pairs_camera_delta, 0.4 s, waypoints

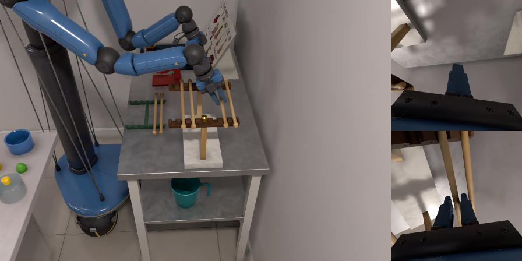R 96 -118 1280, 46 64 61, 89 -38 -27, 19. L 43 -318 1513, 42 77 48, 36 -62 69, 0. Base. Camera 989, 1 -74 -67

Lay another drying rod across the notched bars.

R: position x=-4 y=-5 z=-4 grip=+7 | L: position x=+0 y=+0 z=+0 | base forward=+0 left=+0 turn_left=+0.0
